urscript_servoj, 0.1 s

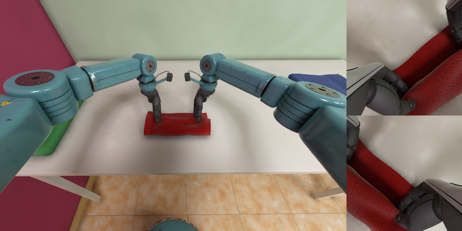R joints 87 15 -83 54 88 -92 42, 534 -105 837, -75 8 -66, 66 0 -75, 2, tips 15 40 123, 21 57 125, 4 57 124. L joints 93 9 -97 51 100 -85 44, 531 67 838, -75 -9 -65, -66 0 75, 9, tips 18 -37 123, 21 -61 125, 4 -61 124. Torso joints 241. Base. Head 0 50. Camera 172 0 1291, 64 0 -77, 0 -100 0
servoj([1.5187, 0.2562, -1.4461, 0.9425, 1.5305, -1.6012, 0.7318]) # right
rq_move(250) # right
set_thumb([0.015, 0.040, 0.123]) # right
set_index([0.021, 0.057, 0.125]) # right
set_middle([0.004, 0.057, 0.124]) # right
servoj([1.6243, 0.1621, -1.6883, 0.8874, 1.7486, -1.4888, 0.7663]) # left
rq_move(230) # left
set_thumb([0.018, -0.037, 0.123]) # left
set_index([0.021, -0.061, 0.125]) # left
set_middle([0.004, -0.061, 0.124]) # left
set_torso([0.241])
set_base([0.000, 0.000, 0.0000])
set_head([-0.0018, 0.8723])

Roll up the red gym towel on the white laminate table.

servoj([1.5193, 0.3043, -1.4479, 1.0555, 1.4858, -1.5471, 0.7950]) # right
rq_move(239) # right
set_thumb([0.015, 0.035, 0.123]) # right
set_index([0.021, 0.059, 0.124]) # right
set_middle([0.004, 0.060, 0.125]) # right
servoj([1.6329, 0.1891, -1.6927, 0.9510, 1.7179, -1.4475, 0.8015]) # left
set_thumb([0.016, -0.034, 0.124]) # left
set_middle([0.004, -0.062, 0.125]) # left
